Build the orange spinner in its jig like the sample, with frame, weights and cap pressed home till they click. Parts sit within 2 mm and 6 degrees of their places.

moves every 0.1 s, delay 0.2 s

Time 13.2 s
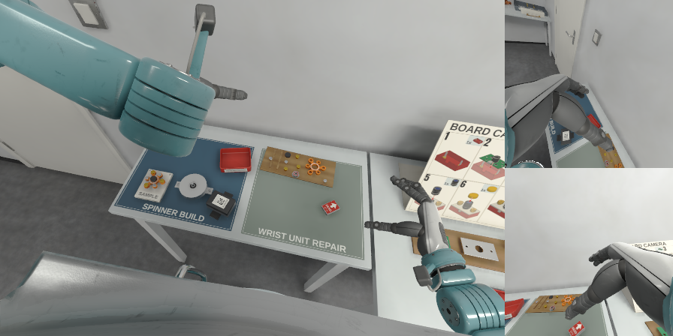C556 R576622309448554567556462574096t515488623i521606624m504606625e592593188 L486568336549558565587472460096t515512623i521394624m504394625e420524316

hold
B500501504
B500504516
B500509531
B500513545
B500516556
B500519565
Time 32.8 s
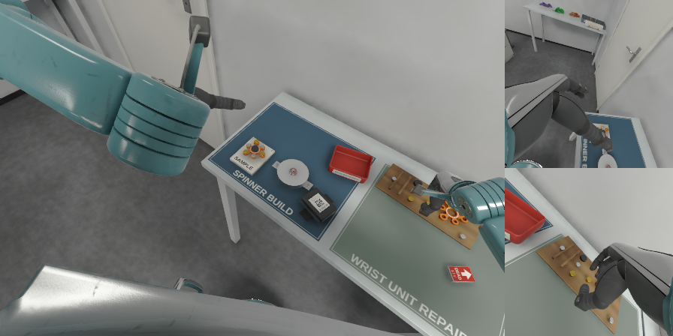C556 R620640317499600500561500579022t516521606i517572607m506543574e612589223 L485569331549559564587471460096t515512623i521394624m504394625e420527316

R540506487500505499500
R532511490500503500500
R520514493
R510514496
R503510499
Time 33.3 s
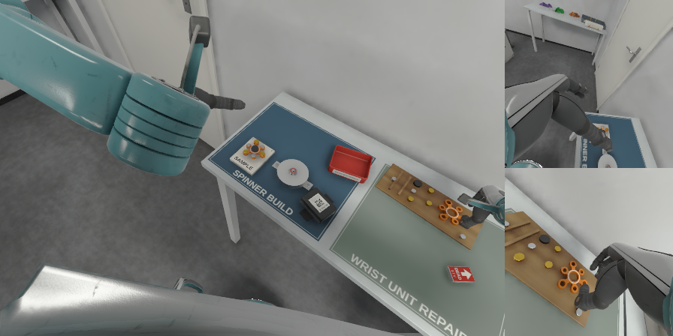C556 R640643310499600500569500573022t516521606i517572607m506543574e616585220 L485569331549559564587471460096t515512623i521394624m504394625e420527316

hold
hold
hold
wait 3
R501505500t501505500i501495500
R501511500
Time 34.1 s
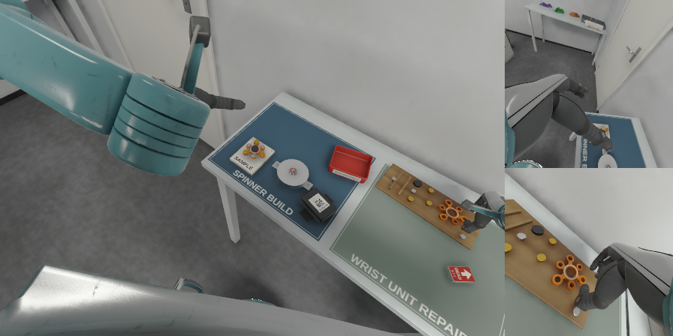C556 R642647310500600500569500573022t516521606i517572607m506543574e616585220 L485569331549559564587471460096t515512623i521394624m504394625e420527316

R501512500499499499500i501495500
R501509501t500502500i500495500
R500505501500500500500i500495500
Rt500502500i500495500
Rt500503500i500495500
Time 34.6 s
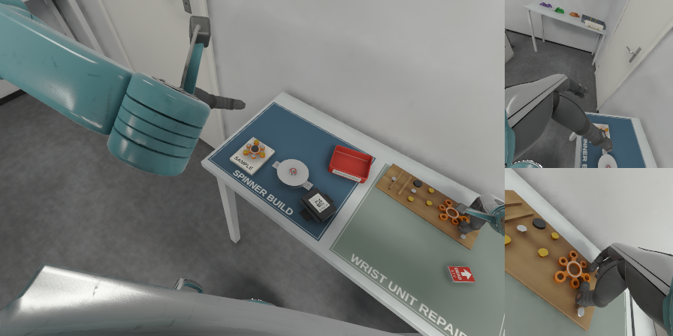C556 R642651310500600499568500573013t517527607i517565608m506543574e615587221 L485569331549559564587471460096t515512623i521394624m504394625e420527316

Rt501504500i501495500
Rt501504500i501495500
Rt500504500i500501500
Rt500500499i500499499
Rt500501498i500497498m500500498
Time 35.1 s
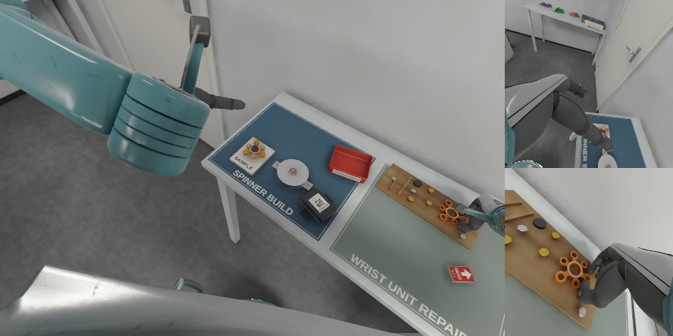C556 R642651310500600500568500573006t518531607i518560608m506543574e614587221 L485569331549559564587471460096t515512623i521394624m504394625e420527316

Ri501495498m500500497
Rt500503499m500500497
Ri501496499m500500497
Rm500500497
Rm500500497
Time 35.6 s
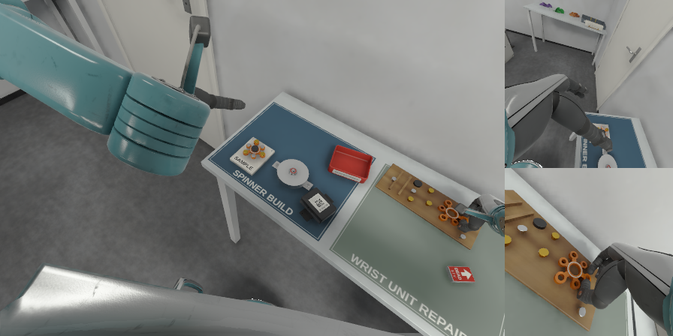C556 R642651310500600500568500573005t518531607i519559608m506543571e614587221 L485569331549559564587471460096t515512623i521394624m504394625e420527316

R501501500i500495498m500500497
Rt500503498m500500497
R501497500t501504497i501494497m500500497
R500489500i501493497m500500497
R497479501t500503497i501494497
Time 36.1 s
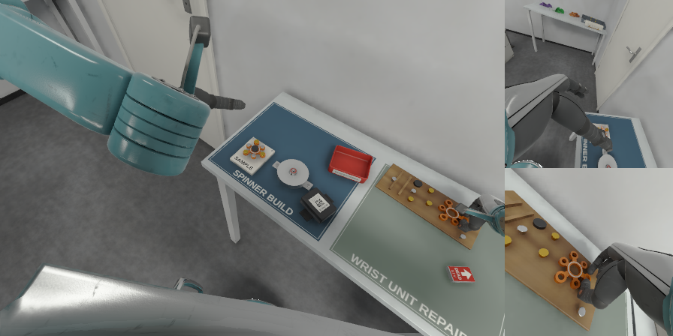C556 R642651310500600500568500573005t518532607i518560608m506543566e615587221 L485569331549559564587471460096t515512623i521394624m504394625e420527316

R492471503500499500500t500501498i501496498m500501498
R482473507500497500500t499501498m500501500
R468484512500495500500m500501501
R458494515500493500500t499501499m500500502
R455499517500492500500m500500502
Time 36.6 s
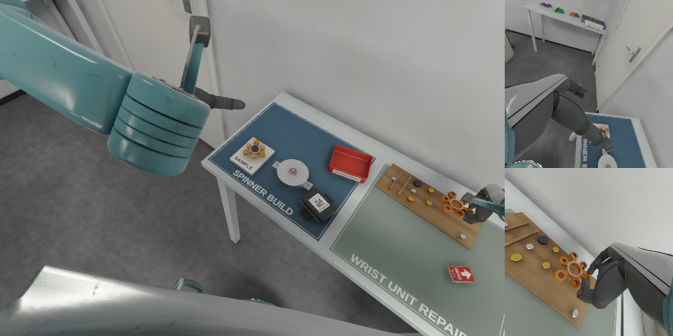C556 R635640313500600500565500576006t518531606i518559608m506544564e616585221 L485569331549559564587471460096t515512623i521394624m504394625e420527316

R455500516500491501500
R455500516500490501500
R455500516500489500500e490507515
R455500517500488500500
R455500517500488500500
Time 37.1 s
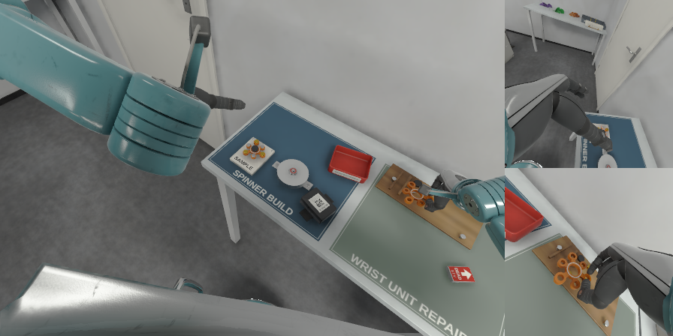C556 R612639321500600500552500585006t518531607i519559608m506544566e610590228 L485569331549559564587471460096t515512623i521394624m504394625e420527316

R455500516500488500500
R455500516500488501500
R455500516500488501500
R455500516500489501500
R455500516500489500500
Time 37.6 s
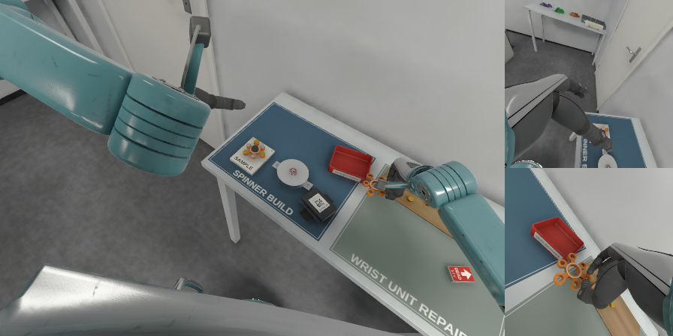C556 R588639330500600500532500595006t518531607i519559608m506544566e602594237 L485569331549559564587471460096t515512623i521394624m504394625e420527316

R456500516501489500500
R456500516501489500500
R455500516500490500500
R455500516500491500500
R457500515500492501500e479499522
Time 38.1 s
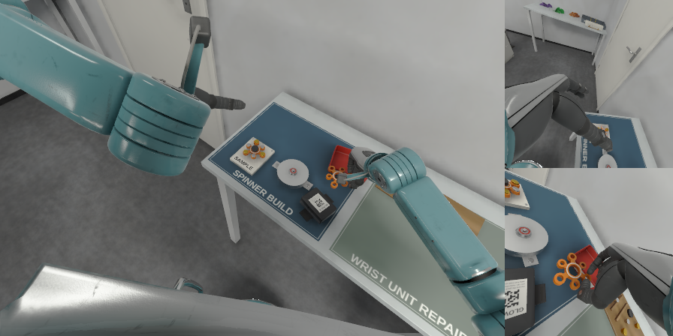C556 R565639339500600500513500599006t518531607i519559608m506544566e592597248 L485569331549559564587471460096t515512623i521394624m504394625e420527316

R461500514500493501500e480498521
R466500513500495500500e480498518
R470501511e479499514
R477504508e483499510
R485507505
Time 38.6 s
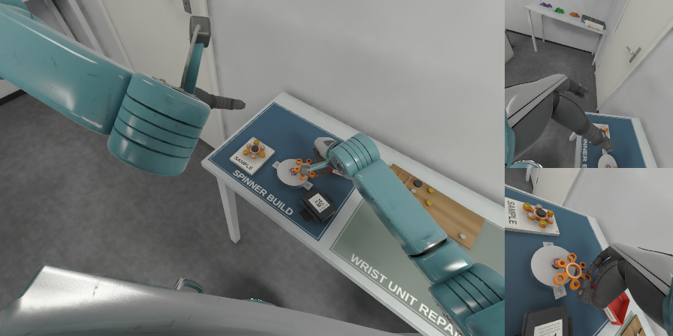C556 R545640346500600500503500600006t518531607i519559608m506544566e581596258 L485569331549559564587471460096t515512623i521394624m504394625e420527316

R492507503
hold
hold
hold
hold
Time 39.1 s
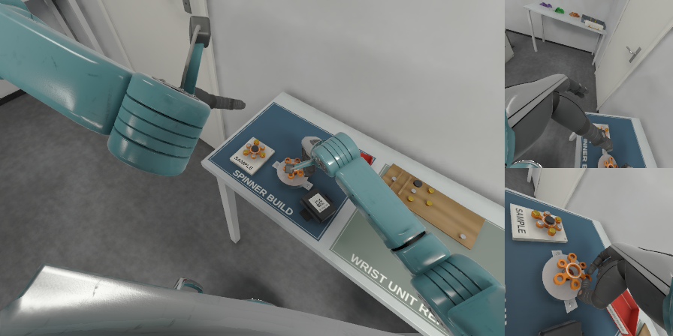C556 R541642347500600500503500600006t518531607i519559608m506544566e577596260 L485569331549559564587471460096t515512623i521394624m504394625e420527316

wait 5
R500500500501500502500
R500501500501500504500
R500503500502500505500
R500504500502500505500
R500505500501500505500
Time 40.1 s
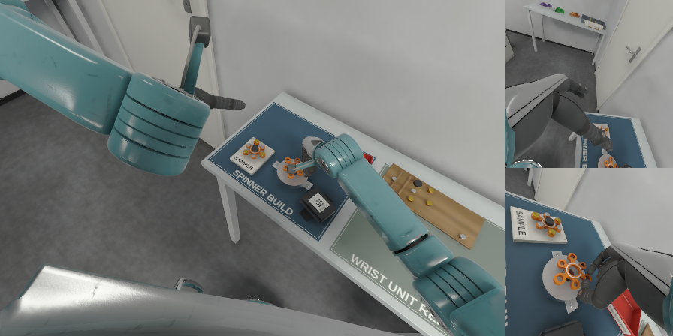C556 R541642347497600501503499600006t518531607i519559608m506544566e578596259 L485569331549559564587471460096t515512623i521394624m504394625e420527316

R500506500501500504500
R500508500
R500509500
R500507500
R500506500
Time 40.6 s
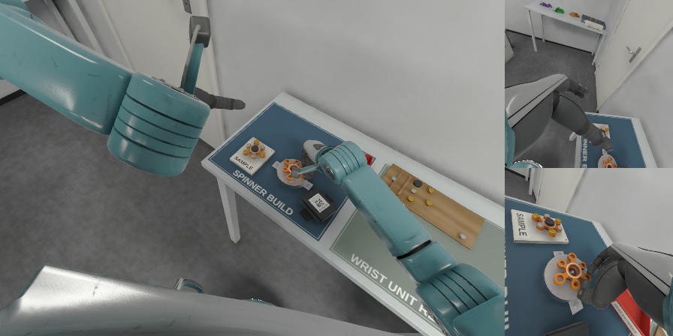C556 R541646347490599503503497600006t518531607i519559608m506544566e578597257 L485569331549559564587471460096t515512623i521394624m504394625e420527316

hold
hold
hold
hold
hold
Rt500500499i500498499
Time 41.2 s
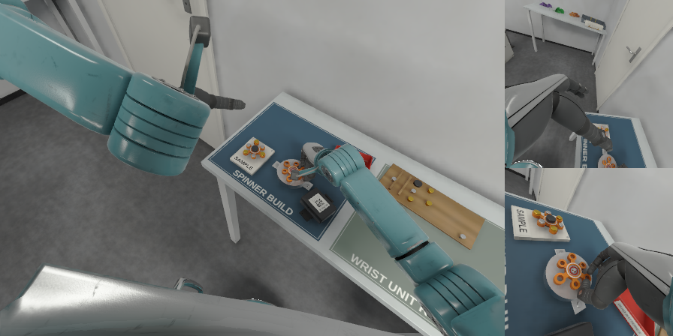C556 R541647347490599503503497600006t518531607i519559608m506544566e578598256 L485569331549559564587471460096t515512623i521394624m504394625e420527316

Rt500500499i500499500
Rt500499500i500501500
Rt500498500i500502500
Rt500497501i500503500
Rt500498500i499505500m500499504
Rm500499505
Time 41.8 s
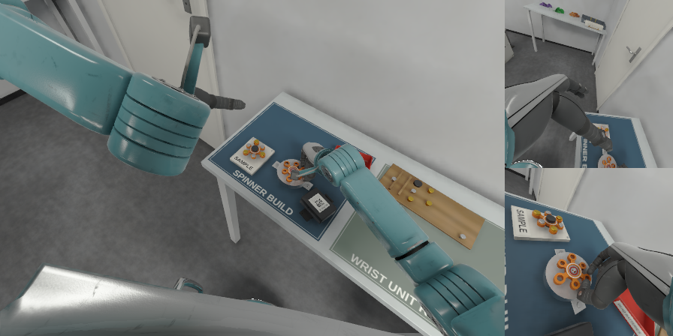C556 R541647347490599503503497600007t518530606i518560608m506544566e578598256 L485569331549559564587471460096t515512623i521394624m504394625e420527316

Rt500501500m500500506
R500499500m500500504
R500498500m500500503
R499497500499500499500
R496496500499500497500
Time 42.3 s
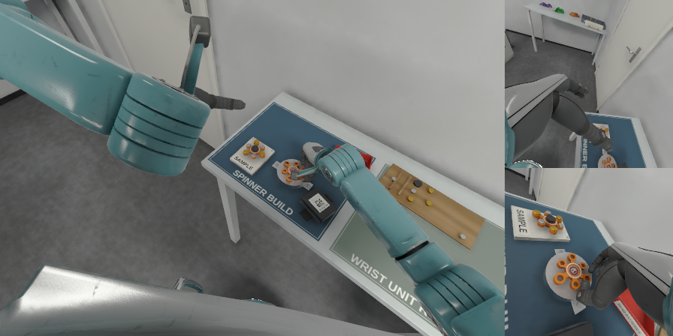C556 R541647347490599503503497600011t518529607i518565608m506543573e578598256 L485569331549559564587471460096t515512623i521394624m504394625e420527316

R490497499499500495500
R485498499498500493500
R484500498498500493500
R487502498
R492505499
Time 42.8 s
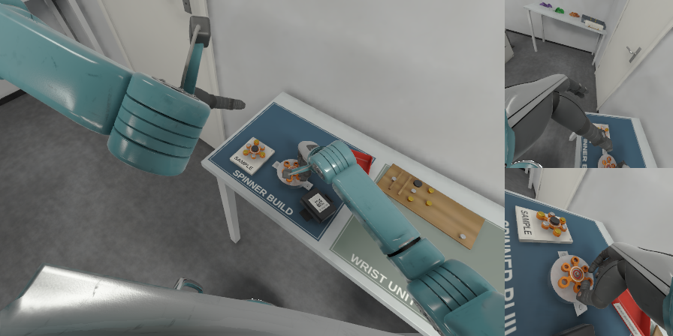C556 R537646347498600501503499600010t518529607i517565608m506543574e573597259 L485569331549559564587471460096t515512623i521394624m504394625e420527316

R497509499
R499511499
R500514498
R501517498
R502519497
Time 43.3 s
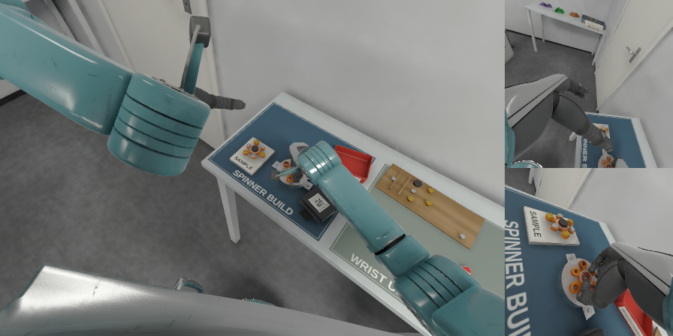C556 R534647347500600501503499600010t517529606i518564607m506543574e571597260 L485569331549559564587471460096t515512623i521394624m504394625e420527316

R502520496t501499502i499502502
R502522496t501499503i499502503
R502523496t501498503i499502503
Rt501500502i500499502m500500499
Rt501503501i500497500m500500497
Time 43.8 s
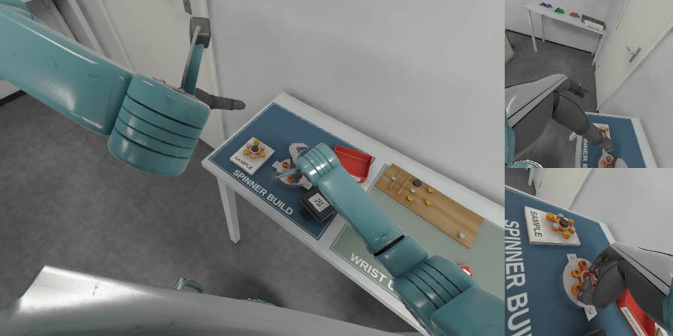C556 R533648348499600502503498600009t516530604i518564605m506543574e571597260 L485569331549559565587471460096t515512623i521394624m504394625e420528317

Ri500496500
Rm500500497
Rt502501503m500500497
R502517496i500500503m500500498
R502511497t501496504i499503503m500500501
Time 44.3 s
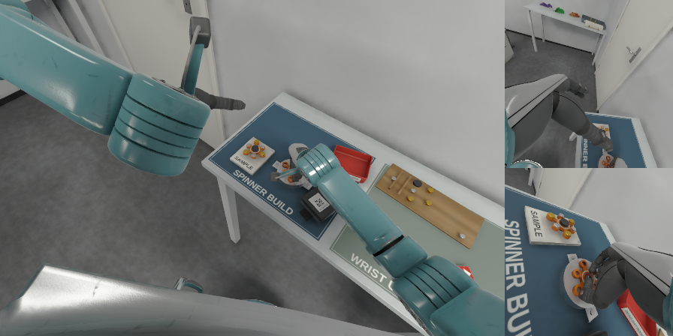C556 R533649348499600502503498600005t516533601i518562603m506543570e571597260 L485569331549559565587471460096t515512623i521394624m504394625e420528316

R501506498t501492505i499506504m500500504
R500503499t501491504i499507504m500500505
R500501499t500489504i498508504m500500502
R501501499t500490504i498507503m500500502
R501500499t500492503i499506502
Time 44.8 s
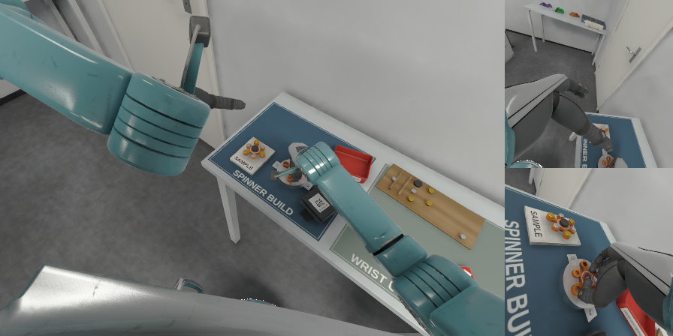C556 R533648347500600501503499600011t517529604i518566606m507543573e570597260 L485569331549559564587471460096t515512623i521394624m504394625e420527316

R501497499i500501501
R505492498i500499499
R512483497t500503499i501495498m500500499
R525481494t500507498i501494498m500500497
R540487489t500501499i500499500m500501500e534499487
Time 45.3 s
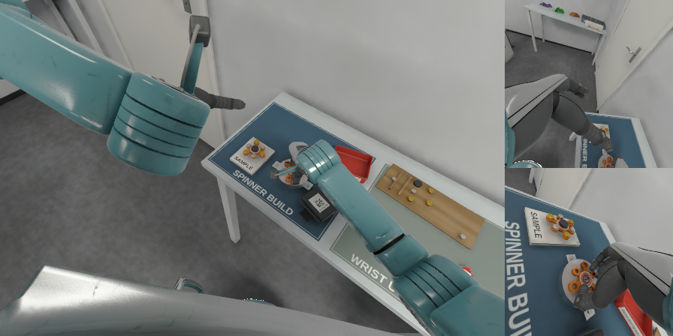C556 R534645347500600500503500600022t517520607i517571608m507543574e572597259 L485569331549559564587471460096t515512623i521394624m504394625e420527316

R551495486t500502499i500499500m500501500e541498482
R556498485t500499501i500503501m500500502
R556500485
R556500485
R556500485
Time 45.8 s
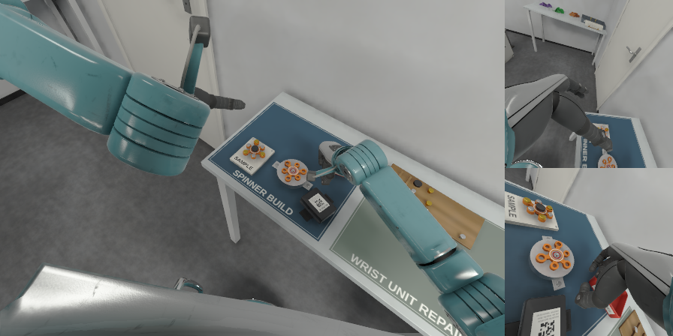C556 R557640340500600500503500600017t517525606i517568607m507544574e592596249 L485569331549559564587471460096t515512623i521394624m504394625e420527316

R556500485
R556501485
R556501485
R555501485
R553501486
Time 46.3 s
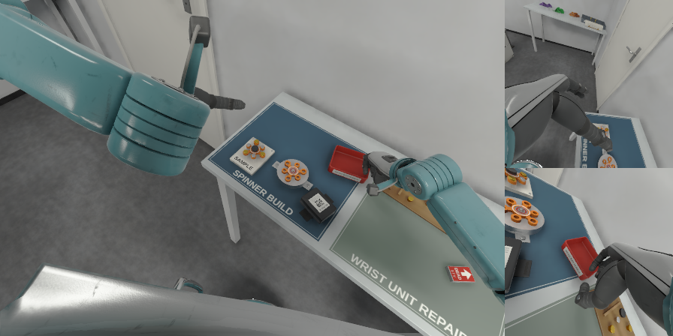C556 R586640332500600500503500600018t517524607i517570608m507543574e609589237 L485569331549559564587471460096t515512623i521394624m504394625e420527316

R548502488
R540506489
R529510492
R518513495
R509511497
